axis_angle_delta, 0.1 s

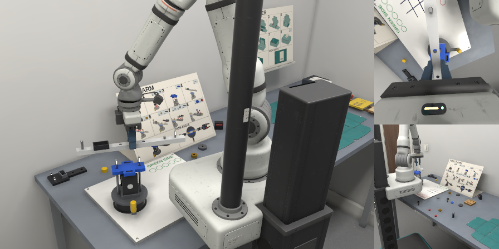R 302 258 236, 1 -1 -100, -98 22 -1, 19. Base. Camera -669 625 827, 77 -45 -45, -49 -87 2

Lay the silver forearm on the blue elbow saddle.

position: -0.4 1.6 -1.9; rotation: -0.01 0.32 -0.95 1.6; gripper: 0.0
